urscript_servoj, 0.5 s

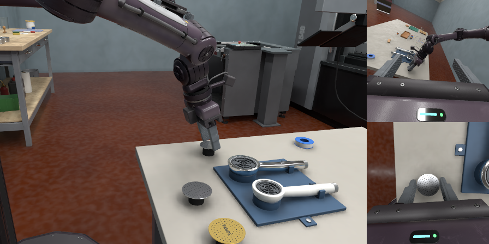R joints 26 60 -51 95 -49 -33 -80, 485 -328 38, 33 -1 -95, -3 -100 0, 49. L joints 67 45 -75 81 -36 60 -114, 530 34 358, -19 -98 -7, -93 16 33, 110. Torso joints 882. Camera 112 -932 356, 41 84 -35, 91 -42 4
servoj([0.4491, 1.0535, -0.8854, 1.6517, -0.8526, -0.5749, -1.4029]) # right
rq_move(141) # right
servoj([1.1621, 0.7910, -1.3004, 1.4175, -0.6308, 1.0539, -1.9862]) # left
rq_move(0) # left
set_torso([0.882])

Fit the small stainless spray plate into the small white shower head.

servoj([0.4645, 1.1330, -0.8259, 1.7239, -0.9544, -0.5627, -1.2692]) # right
rq_move(146) # right
servoj([1.1614, 0.7918, -1.2997, 1.4195, -0.6306, 1.0526, -1.9857]) # left
